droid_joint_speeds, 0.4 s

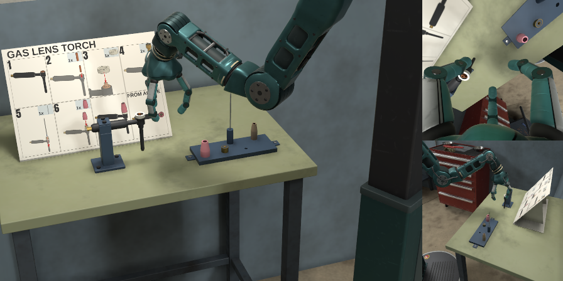R joints -13 22 96 -15 -81 -158, 546 74 1013, 0 0 -100, -98 20 0, 74, tips 0 -53 153, 36 21 153, -37 21 153. Torso joints 823. Base. Camera -682 1144 1771, 62 -63 -46, -72 -70 -2

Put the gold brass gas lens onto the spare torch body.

[0.12, -0.35, 0.44, 0.02, -0.05, -0.06, 0.70, 0.000, 0.037, 0.000, -0.018, -0.010, 0.000, 0.020, -0.012, 0.000, 0.000, 0.000, 0.000, 0.000]
